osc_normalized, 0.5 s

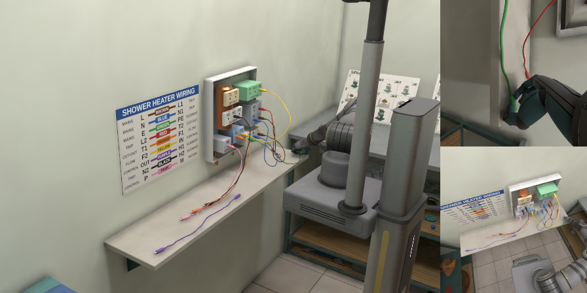R 462 -455 1, 30 -51 -81, 86 50 0, 4, tips 14 27 90, 15 51 91, 5 37 62. Base. Camera -510 1363 835, 59 -72 -37, -77 -63 1

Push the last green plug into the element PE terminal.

[0.000, 0.000, 0.000, 0.000, 0.000, 0.000, 1.00, 0.007, 0.053, -0.021, 0.014, -0.037, -0.020, 0.000, -0.002, -0.015, 0.000, 0.000, 0.000]
